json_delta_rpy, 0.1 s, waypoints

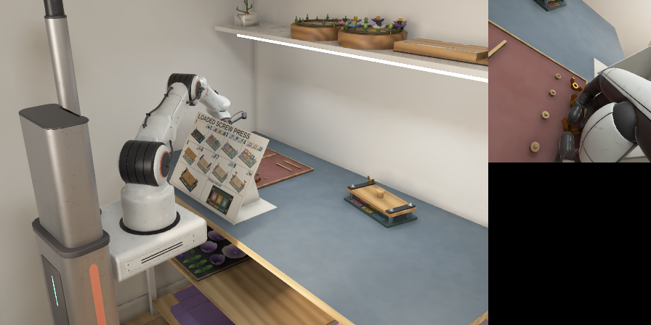R 638 259 7, -1 -4 -100, -25 -97 4, 10, tips 24 45 155, 25 90 157, 8 61 105, -14 57 94, -30 56 85. Base. Camera -556 -1075 799, 62 68 -38, 74 -68 -1

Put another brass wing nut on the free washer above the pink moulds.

{"arm": {"position": {"x": 0.2, "y": -0.9, "z": 2.7}, "rotation": {"roll": 0.4, "pitch": -0.1, "yaw": 0.2}, "thumb": {"thumb_x": 0.1, "thumb_y": 0.1, "thumb_z": 0.0}, "index": {"index_x": -0.1, "index_y": -0.4, "index_z": 0.0}, "middle": {"middle_x": -0.2, "middle_y": 0.3, "middle_z": 0.4}, "ring": {"ring_x": -0.2, "ring_y": -0.3, "ring_z": -0.5}, "little": {"little_x": 0.1, "little_y": -0.2, "little_z": -0.5}}, "base": {"forward": 0.1, "left": 0.1, "turn_left": 0.0}}
